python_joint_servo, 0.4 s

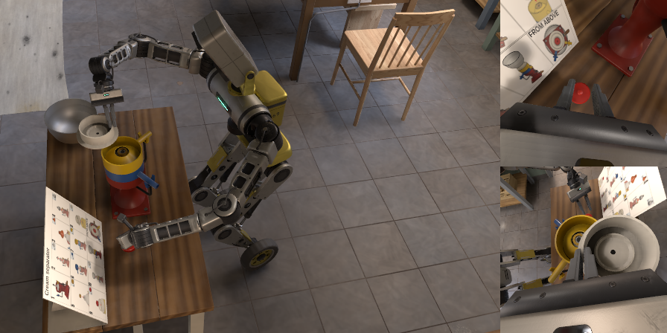R joints 96 44 -75 88 -65 78 -33, 503 -110 378, 10 60 -80, 98 -18 -1, 5. L joints 68 34 -84 52 -59 60 -79, 582 166 88, 11 -65 -76, -99 -17 0, 32. Torso joints 307. Base. Camera 802 1161 1643, -39 -53 -76, -86 50 9
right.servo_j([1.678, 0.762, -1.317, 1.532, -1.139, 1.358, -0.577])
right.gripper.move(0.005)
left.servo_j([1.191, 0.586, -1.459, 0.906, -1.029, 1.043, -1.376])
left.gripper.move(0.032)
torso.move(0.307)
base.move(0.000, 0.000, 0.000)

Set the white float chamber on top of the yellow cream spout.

right.servo_j([1.679, 0.763, -1.312, 1.572, -1.140, 1.344, -0.557])
right.gripper.move(0.000)
